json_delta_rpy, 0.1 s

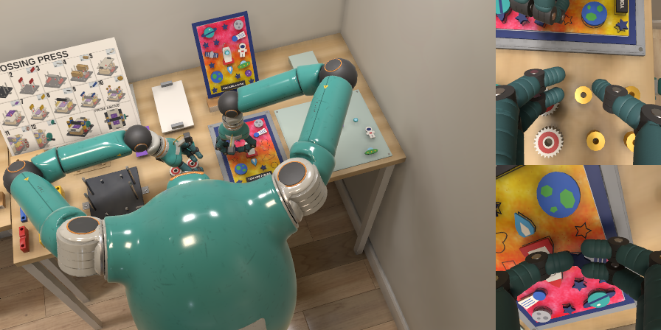R 393 -164 37, 1 0 -100, 30 95 0, 6, tips 0 -13 130, 12 10 130, -12 10 131. L 360 -38 74, 1 -58 -81, -100 -1 -1, 26, tips 0 22 145, 12 -21 146, -12 -22 147. Base. Camera -483 -23 1381, 52 -10 -85, -26 -96 -4

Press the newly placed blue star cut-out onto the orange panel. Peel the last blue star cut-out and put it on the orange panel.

{"right": {"position": {"x": -0.3, "y": 0.7, "z": 0.5}, "grip": 0.00}, "left": {"position": {"x": 0.0, "y": 0.4, "z": -0.2}}}
